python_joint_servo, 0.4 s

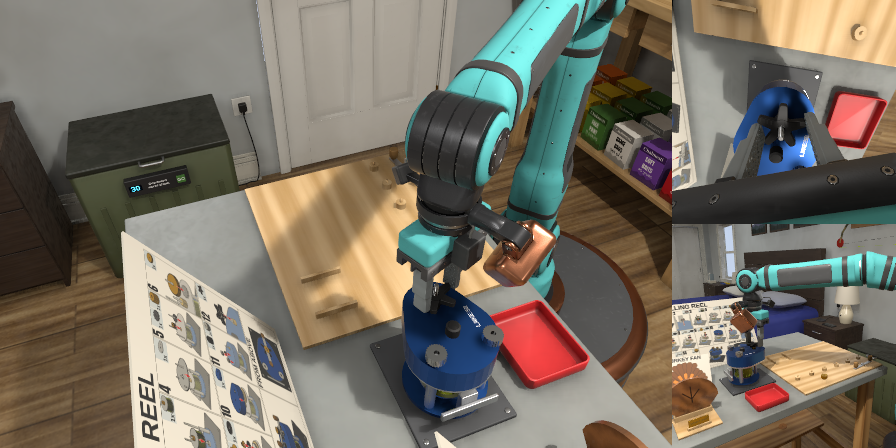R joints -37 -4 100 0 84 -75, 502 332 1004, 0 0 -100, -93 -38 0, 47. Camera 750 708 1510, -22 -71 -66, -94 34 -4
arm.servo_j([-0.644, -0.077, 1.743, 0.002, 1.471, -1.314])
arm.gripper.move(0.047)

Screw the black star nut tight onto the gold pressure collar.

arm.servo_j([-0.649, -0.074, 1.738, -0.002, 1.473, -0.235])
arm.gripper.move(0.038)
